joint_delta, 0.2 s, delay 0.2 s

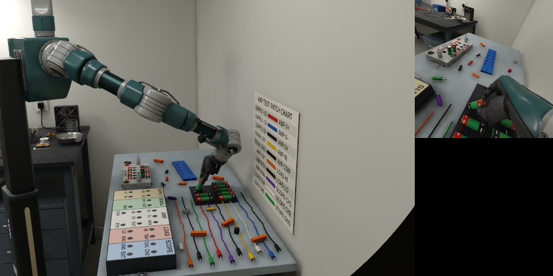R joints 50 53 -74 43 129 -76 -83, 474 -377 63, -34 17 -93, 47 88 -1, 4, tips 15 33 124, 15 61 125, 7 44 70, -10 40 62, -22 40 56. Torso joints 893. Base. Camera -447 -1554 627, 61 75 -26, 78 -63 -1

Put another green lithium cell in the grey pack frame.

R499606470781478664614496t502514495i502487495m500500495r500501496l501501497
